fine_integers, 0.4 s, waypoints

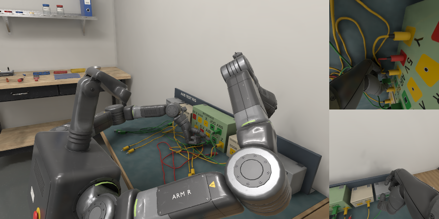R 619 -236 273, 37 37 -85, 72 -70 0, 14, tips 17 26 106, 17 67 108, 6 44 74, -10 41 66, -22 39 60. L 681 8 35, 48 -86 -16, 13 -11 99, 2, tips 11 -35 125, 17 -59 127, 6 -45 62, -10 -43 55, -22 -42 51. Base. Camera -40 -573 531, 58 74 -35, 79 -61 2
61944,-23630,27253,-26165,-11044,-7370,1418,1671,2642,10645,1746,6734,10759,630,4386,7380,-955,4062,6630,-2163,3898,5997,68075,821,3484,16744,4852,3288,180,1097,-3515,12471,1696,-5895,12689,638,-4496,6246,-1005,-4330,5539,-2189,-4185,5097,0,0,0

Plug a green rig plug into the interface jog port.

61922,-23643,27265,-26165,-11043,-7368,1371,1667,2637,10645,1707,6727,10757,630,4365,7342,-961,4060,6555,-2147,3898,5952,68917,667,3489,16728,4796,3425,0,1624,-4990,12017,1844,-4305,12111,635,-4502,6245,-998,-4292,5542,-2131,-4118,5116,13,-2,-1
